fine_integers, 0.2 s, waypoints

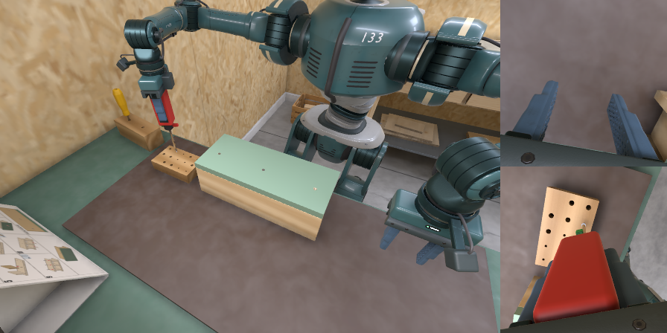R 423 -376 1054, 0 -1 -100, -79 -61 0, 42. L 415 299 1008, 0 0 -100, 17 -99 0, 51. Base. Camera 750 218 1429, -55 -46 -70, -62 78 -2
42328,-37580,105422,28129,-13793,109,4178,41476,29854,100828,31277,2642,-48,5053,0,0,0

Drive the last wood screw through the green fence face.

42328,-37581,105471,28117,-13797,130,3187,41469,29819,100827,31279,2641,-51,5053,-4,6,0
